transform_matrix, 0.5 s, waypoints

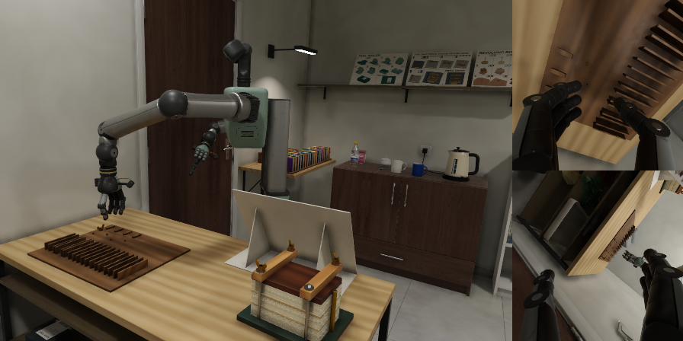R 279 -222 201, 34 76 -56, -31 65 69, 126, tips 0 -76 145, 23 74 147, 0 74 147, -23 74 147. L 593 356 133, -1 1 -100, 31 95 1, 47, tips 0 33 145, 23 -32 147, 0 -32 147, -23 -32 147. Base. Camera 270 1734 592, -16 -97 -21, -99 16 4
right matrix: -0.888 -0.310 0.340 0.279 0.063 0.650 0.757 -0.222 -0.456 0.693 -0.558 0.201; gripper: 0.126; thumb: 0.000 -0.076 0.145; index: 0.023 0.074 0.147; middle: 0.000 0.074 0.147; ring: -0.023 0.074 0.147
left matrix: -0.950 0.311 -0.009 0.593 0.311 0.950 0.011 0.356 0.012 0.008 -1.000 0.133; gripper: 0.047; thumb: 0.000 0.033 0.145; index: 0.023 -0.032 0.147; middle: 0.000 -0.032 0.147; ring: -0.023 -0.032 0.147
base: 0.000 0.000 0.000

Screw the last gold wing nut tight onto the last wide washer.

right matrix: -0.888 -0.311 0.340 0.279 0.062 0.651 0.757 -0.223 -0.456 0.693 -0.559 0.201; index: 0.023 0.074 0.146
left matrix: -0.890 0.456 -0.004 0.668 0.456 0.890 0.018 0.218 0.012 0.014 -1.000 0.086; gripper: 0.048; thumb: 0.000 0.034 0.145
